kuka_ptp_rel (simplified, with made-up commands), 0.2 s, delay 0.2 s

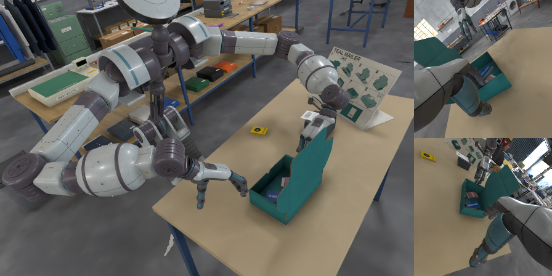R joints 73 72 -51 120 86 -58 -21, 608 -283 993, 9 -5 -100, 50 87 0, 119, tips 21 -14 152, 30 130 153, 6 130 155. L joints 93 51 -84 91 122 -55 -73, 701 151 891, 3 -20 -98, 6 98 -20, 59, tips 21 -18 153, 30 -97 154, 6 -97 156. Torso joints 475. Base. Camera 1049 -662 1673, -61 52 -60, 73 67 -17

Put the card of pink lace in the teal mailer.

R: PTP_REL {A1 0.13, A2 -0.21, A3 -0.04, A4 0.00, A5 -0.20, A6 -0.20, A7 0.22}
L: PTP_REL {A1 1.42, A2 3.04, A3 -0.81, A4 4.10, A5 -0.33, A6 0.68, A7 2.79}
L: GRIP(59.9)
L: SET_middle({middle_x 0.6, middle_y 1.1, middle_z -2.7})
